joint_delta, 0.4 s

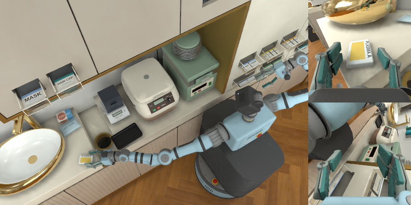R joints 53 126 124 4 77 -109, 142 -177 1043, 19 80 -57, 49 43 76, 77. L joints 25 72 35 27 -16 24, 348 886 788, 49 84 -22, 83 -53 -16, 78. Torso joints 49. Camera -365 711 2390, 46 -19 -87, -49 -87 -7

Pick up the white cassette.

R500499500500500501500 L504499497503501493457
